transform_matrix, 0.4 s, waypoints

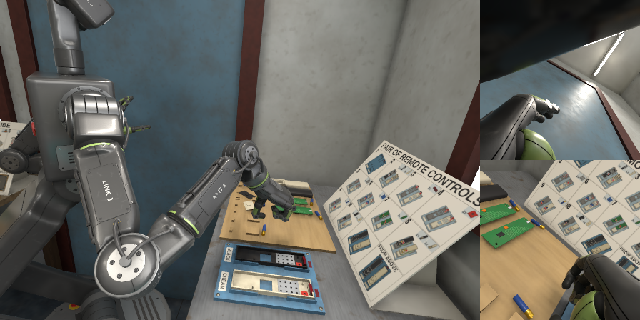R 405 -421 72, 6 10 -99, 89 -46 1, 23, tips 16 20 107, 17 72 107, 6 43 73, -10 40 65, -21 39 59. L 218 147 264, 84 -24 49, 44 -24 -86, 96, tips 15 12 123, 21 -106 124, 4 -106 125, -13 -107 122, -28 -104 102. Base. Camera -18 -821 435, 56 76 -33, 81 -58 8
right matrix: 0.457 0.888 0.061 0.405 0.882 -0.461 0.104 -0.421 0.120 0.007 -0.993 0.072; gripper: 0.023; thumb: 0.016 0.020 0.107; index: 0.017 0.072 0.107; middle: 0.006 0.043 0.073; ring: -0.010 0.040 0.065; little: -0.021 0.039 0.059
left matrix: -0.322 0.442 0.837 0.218 -0.942 -0.240 -0.236 0.147 0.096 -0.864 0.494 0.264; gripper: 0.096; thumb: 0.015 0.012 0.123; index: 0.021 -0.106 0.124; middle: 0.004 -0.106 0.125; ring: -0.013 -0.107 0.122; little: -0.028 -0.104 0.102
base: 0.000 0.000 0.000

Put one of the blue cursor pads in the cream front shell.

right matrix: 0.282 0.959 0.035 0.472 0.955 -0.284 0.089 -0.293 0.095 0.008 -0.995 0.072; gripper: 0.024; thumb: 0.016 0.019 0.107; index: 0.016 0.074 0.107; middle: 0.006 0.043 0.074; ring: -0.010 0.040 0.066; little: -0.021 0.039 0.060
